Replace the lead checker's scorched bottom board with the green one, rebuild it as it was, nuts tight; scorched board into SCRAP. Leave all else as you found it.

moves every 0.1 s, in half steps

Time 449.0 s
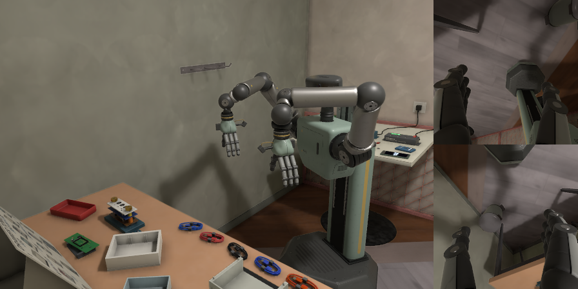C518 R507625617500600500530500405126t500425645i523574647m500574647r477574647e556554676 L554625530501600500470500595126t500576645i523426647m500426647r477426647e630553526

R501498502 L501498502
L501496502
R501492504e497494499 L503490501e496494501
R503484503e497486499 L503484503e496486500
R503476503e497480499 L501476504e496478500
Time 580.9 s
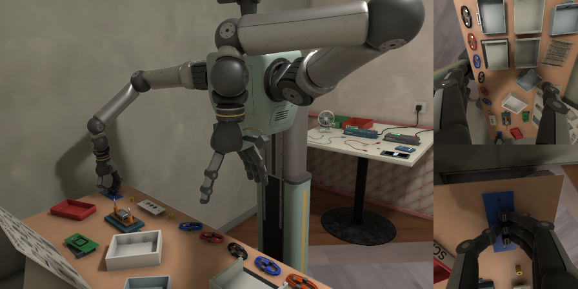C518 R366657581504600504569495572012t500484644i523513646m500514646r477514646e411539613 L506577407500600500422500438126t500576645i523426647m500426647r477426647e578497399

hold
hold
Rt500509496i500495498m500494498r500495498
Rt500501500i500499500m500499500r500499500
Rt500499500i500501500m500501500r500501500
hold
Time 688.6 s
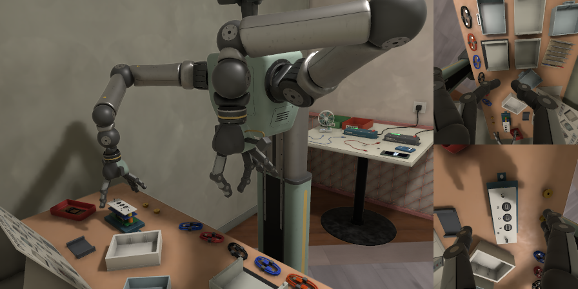C518 R400634517501600503568497573126t500426646i523573647m500572647r477596635e401530580 L506578407500600500422500438018t500518645i523397629m500483647r477397629e579496400

Rr500508494
hold
R506496510t500503499i500497499m500496500
R516490530t500507499i500493499m500493500
R527490554498502501500t500509500i500491500m500490500
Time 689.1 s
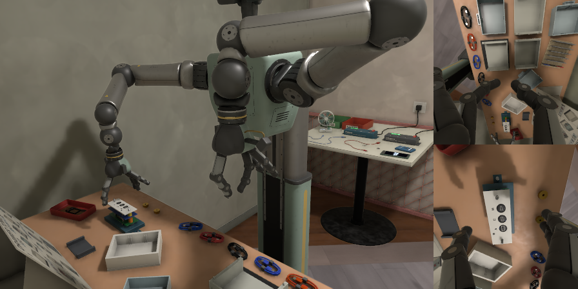C518 R403633521501600503568497573120t500430645i523568647m500568647r477603629e401529583 L506579407500600500422500438018t500518645i523397629m500483647r477397629e579496400

R538494576t500510500i500490500m500490500
R545500590498500501500t500510500i500490500m500489500
R549506593496500501500t500508500i500489500m500489500
R542526580t500507500i500489500m500489500e529514575
R530556557t500506500i500489500m500489500e517520538
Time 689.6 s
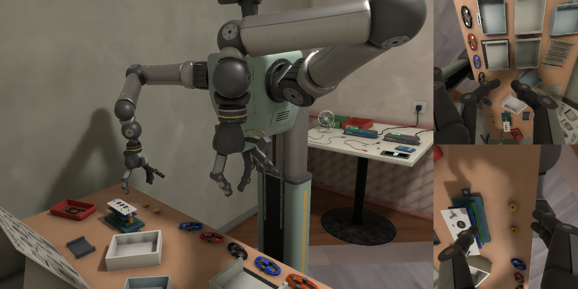C518 R413637543500600500569500572092t500442646i523552647m500551647r477603629e408532607 L507578408500600500422500438018t500518645i523397629m500483647r477397629e579496400

R517572534t500506500i500489500m500489500e504526511
R508566514t500507500i500489500m500488500e496524491
R503544503t500508499i500489500m500488500
R502518499t500509500i500488500m500488500
Rt500510500i500488500m500488500
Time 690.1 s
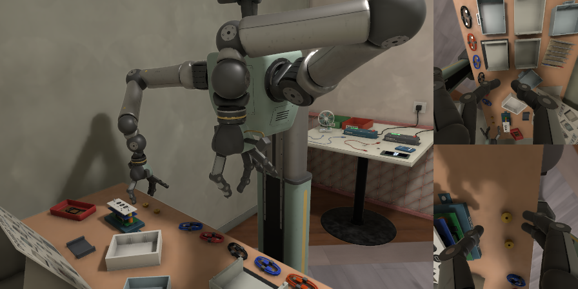C518 R415649545500600501569499572065t500451645i523536647m500534647r477603629e409537606 L506579407500600500422500438018t500518645i523397629m500483647r477397629e579496400

Rt500510500i500488500m500490500
R501498502t500510500i500495500m500495500
Rt500510500i500495500m500496500
Rt500510500
Rt500511500
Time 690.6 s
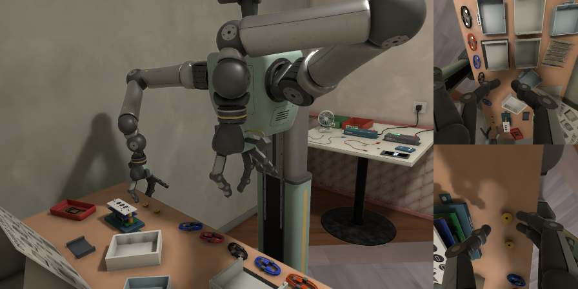C518 R415649545500600500569500572045t500464645i523527647m500526647r477603629e409537607 L506578407500600500422500438018t500518645i523397629m500483647r477397629e579496400

R503498501t500503499i500497499m500497499
R503500501t500505499i500495499m500495499r500498502
R503510501i500500499m500501500r500500499
R503524503498502501500i500499500m500501500
R501532504t500506499i500498500m500498500r500499500
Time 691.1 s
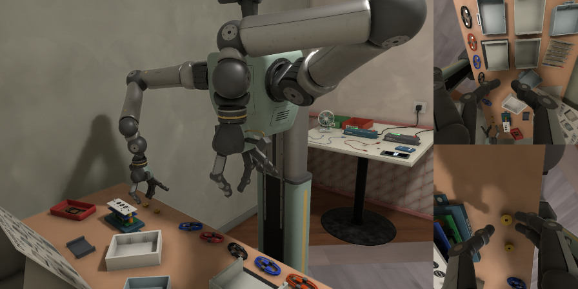C518 R415653546500600500570500572036t500471645i523524646m500525646r477599632e409538606 L506578407500600500422500438018t500518645i523397629m500483647r477397629e579496400

R501534504t500502500i500502500m500501500r500503498e501526497
R503528501r500502498
R503520501
R502510499r500504496
Rr500503498
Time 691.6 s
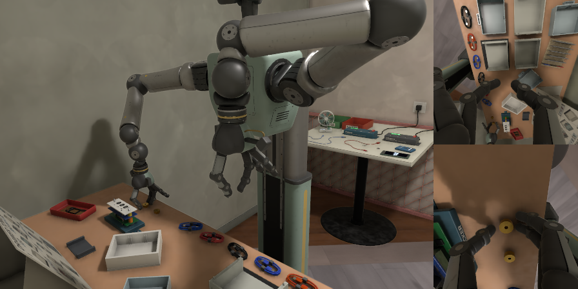C518 R415659545500600500570500572035t500473645i523526646m500525646r477598633e408542605 L506578407500600500422500438018t500518645i523397629m500483647r477397629e579496400

hold
Rr500504496
R501498502m500499500r500503497
Rt500504500i500497500m500496500
Rt500507500i500493500m500493500
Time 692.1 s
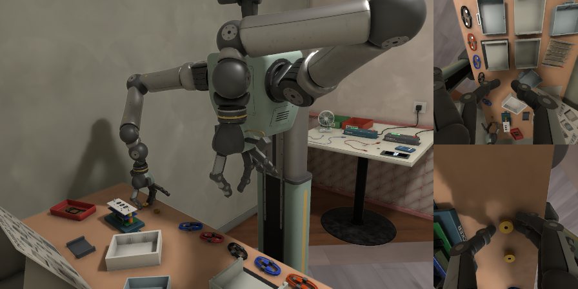C518 R415659546500600500570500572033t500473645i523526646m500524646r477602630e409542605 L506578407500600500422500438018t500518645i523397629m500483647r477397629e579496400

Rt500510500i500490500m500490500
Rt500511500i500489500m500489500
Rt500501500i500500501m500499500
Rt500503498i500500499m500497498r500498502
Rt500506497i500499498m500494497r500494505
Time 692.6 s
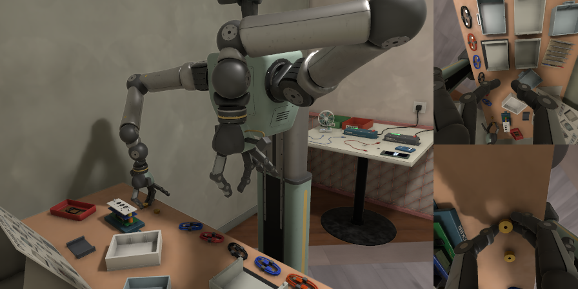C518 R415659546500600500570500572022t500479645i523517646m500519647r477602629e409542605 L506578407500600500422500438018t500518645i523397629m500483647r477397629e579496400

R503498501t500509497i500495498m500492497
R503484501r500494505
R500464500t500508497i500496499m500490497r500494505
R500442500t500508497i500497499m500489496r500493505
R502426499500498500500t500505499i500500501m500491498r500493505
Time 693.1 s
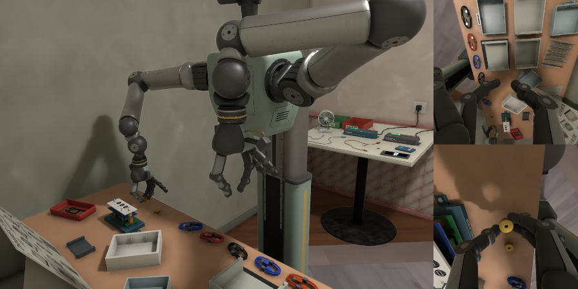C518 R415649546500600499570501572018t500483644i523512644m500518646r477592638e410540608 L506578407500600500422500438018t500518645i523397629m500483647r477397629e579496400

R496414495500486500500t500503500i500502501m500492498r500494504
R488408492500470500500t500504499i500501500r500494504
R479426484500446500500t500506498i500499499m500491497
R470454477501424502500t500507497i500498499m500490496e489480483
R465478475501414502500t500508497i500497499m500489496e486482475
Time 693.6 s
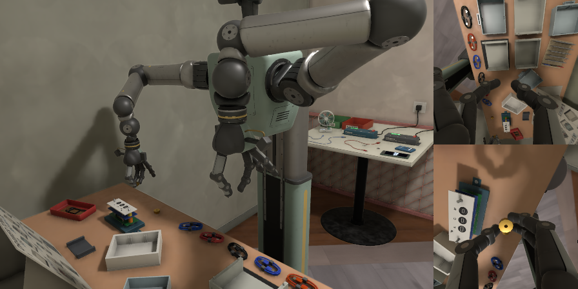C518 R409631542499600499529501596018t500482644i523512644m500518647r477585642e410533611 L506578407500600500422500438018t500518645i523397629m500483647r477397629e579496400

R464490473499412503500e487484471
R465496475499412503500t500508497e488494475
R465498475500410504500m500489496e488494475
R467500476501410504500
R465498475501410504500
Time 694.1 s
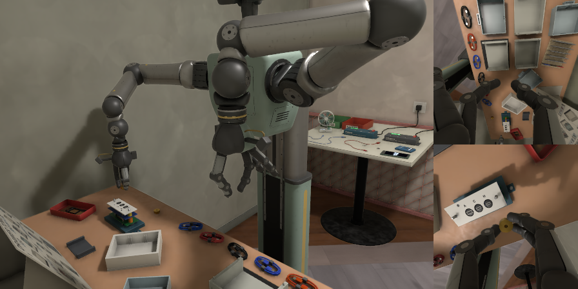C518 R399631534497600498448500585018t500482644i523511644m500518647r477585643e407530604 L506578407500600500422500438018t500518645i523397629m500483647r477397629e579496400

R465498475501412504500
R467498476500412506500
R471498479500420506500e492490473
R476500483501436504500
R483498489501458502500
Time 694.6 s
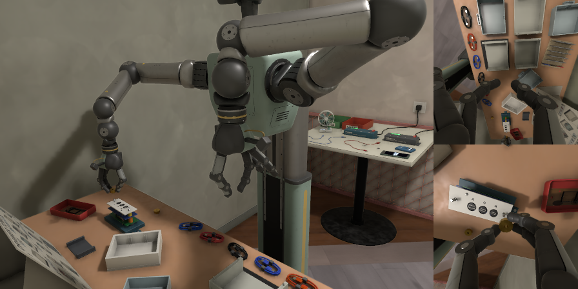C518 R391631528495600497405496532017t500482644i523511644m500517646r477585643e405528597 L506578407500600500422500438018t500518645i523397629m500483647r477397629e579496400

hold
hold
hold
R506516500
R508530499
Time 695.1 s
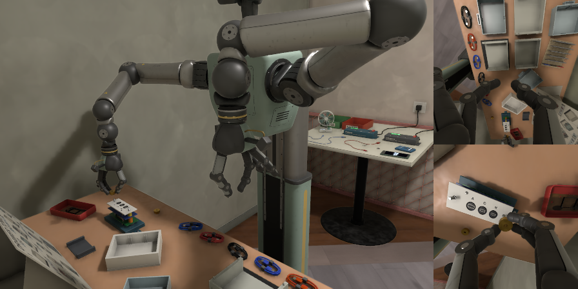C518 R391633528495600496404496529016t500483644i523511644m500517646r477585643e405528596 L507578407500600500422500438018t500518645i523397629m500483647r477397629e579496400

R506528500
R503516501
R503512501
R503510501
R503510501
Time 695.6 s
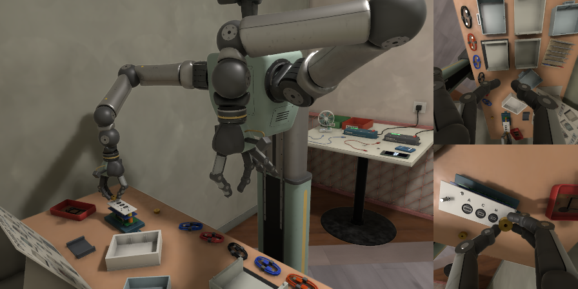C518 R391638528495600496404496529016t500483644i523511644m500517646r477585643e404531595 L506578407500600500422500438018t500518645i523397629m500483647r477397629e579496400

R503508501
R503506501
hold
hold
R504500500499546498500
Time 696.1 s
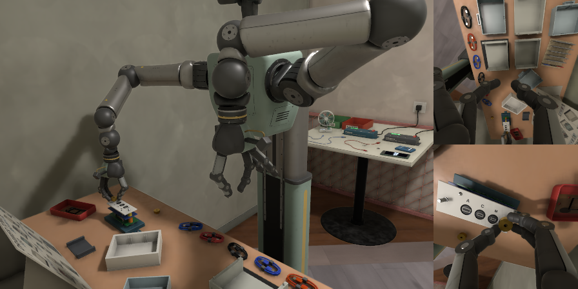C518 R391639528495600496406496533016t500483644i523511644m500516646r477585643e404532595 L506578407500600500422500438018t500518645i523397629m500483647r477397629e579496400

R507500497500594494500
R507500495500612494500e494508483
R506500493500614494500e496506484
R504500494500614496500e497512486
R502500493502614495500
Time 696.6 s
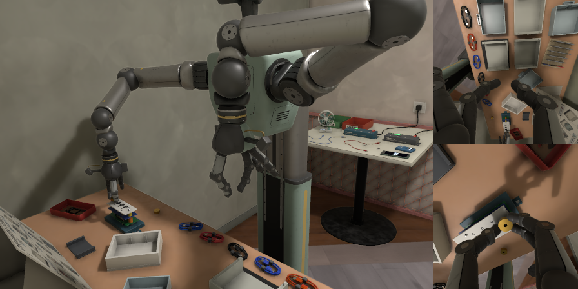C518 R393639526499600499471500596016t500483644i523511644m500516646r477585643e403534592 L506578407500600500422500438018t500518645i523397629m500483647r477397629e579496400

R502500493501616497500
R500500494500616500500
R498500494500614500500e498510490
R496500495501614502500
R495500498501614502500
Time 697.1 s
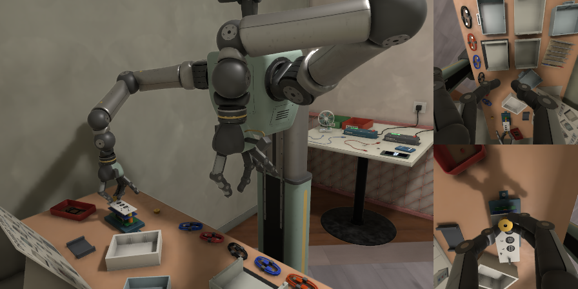C518 R392639524500600500578500563015t500483644i523511644m500516646r477585643e403537590 L506578407500600500422500438018t500518645i523397629m500483647r477397629e579495400

R496500500501616502500
R494500500500614500500e499506496
R494500502500614500500
R495498504501616502500
R496500506501614502500
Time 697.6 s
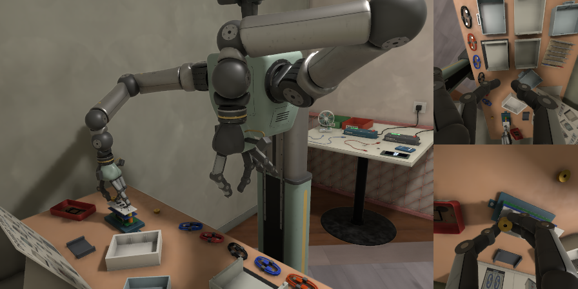C518 R390639524500600500596500472016t500482644i523511644m500516646r477585643e403540591 L506578407500600500422500438018t500518645i523397629m500483647r477397629e579496400

R497500508501614502500
R499498509501614502500
R500500511500614500500t500508498i500497500m500491498e501506504
R502500510500614500500e501504504
R504498509501616502500e501500502
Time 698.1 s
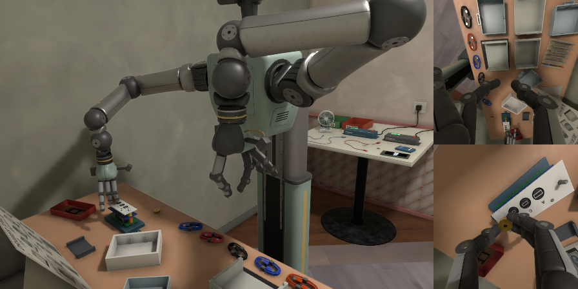C518 R389639525500600500510500401016t500482644i523511644m500516646r477585643e404543593 L506578407500600500422500438018t500518645i523397629m500483647r477397629e579496400

R505500509501616502500e499498498
R507500508500614500500e500500500
R509500507500614500500e501504504
R510500505501614502500
R510500505501616502500
